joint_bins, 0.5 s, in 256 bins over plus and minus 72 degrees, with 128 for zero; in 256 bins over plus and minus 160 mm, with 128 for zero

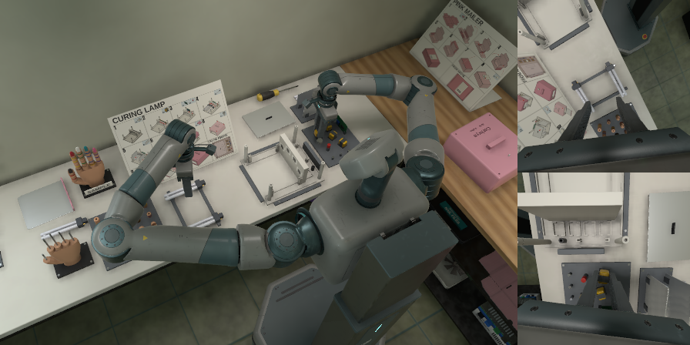R joints 78 44 -74 118 -95 100 -9, 533 -211 77, 1 0 -100, 99 -16 1, 25. L joints 105 68 -90 126 -77 98 -52, 458 359 188, 0 0 -100, -94 35 0, 60. Torso joints 629. Base. Camera -354 589 1464, 49 -30 -82, -47 -88 4

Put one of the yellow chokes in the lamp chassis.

137 111 120 124 132 125 133 0 128 128 128 128 128 128 128 119 128 128 128 128
